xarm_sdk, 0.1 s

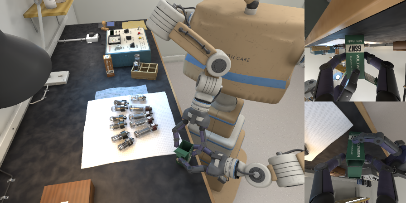R 426 -20 884, 52 0 -85, 0 100 0, 49, tips 0 -33 146, 0 33 147. L 429 -15 850, 0 -94 -34, 100 0 0, 37, tips 0 27 146, 0 -26 146. Camera 812 104 1468, -61 -41 -68, -54 84 -2
right.set_servo_cartesian([426.3, -19.6, 884.4, 179.8, 31.6, -180.0])
right.set_gripper_position(332)
right.move_thumb(0.0, -33.1, 146.1)
right.move_index(0.0, 32.8, 146.7)
left.set_servo_cartesian([429.2, -15.2, 849.7, -179.8, 70.1, 90.0])
left.set_gripper_position(247)
left.move_thumb(0.0, 26.7, 145.7)
left.move_index(0.0, -26.4, 146.4)

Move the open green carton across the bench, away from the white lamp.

right.set_servo_cartesian([426.3, -19.4, 884.5, 179.8, 31.6, -179.9])
right.set_gripper_position(351)
right.move_thumb(0.0, -35.1, 146.1)
right.move_index(0.0, 34.0, 146.7)
left.set_servo_cartesian([429.2, -15.1, 849.6, -179.9, 70.1, 89.9])
left.set_gripper_position(149)
left.move_thumb(0.0, 21.2, 144.3)
left.move_index(0.0, -19.2, 144.2)
